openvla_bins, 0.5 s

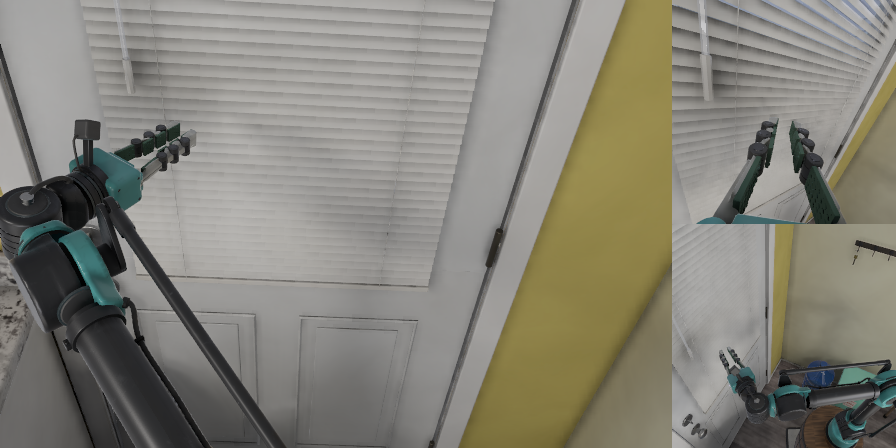R -228 -124 1061, 54 -50 68, 83 44 -34, 19. Camera 2099, 6 -69 -72

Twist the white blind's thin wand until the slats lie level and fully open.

59 92 118 145 118 102 42
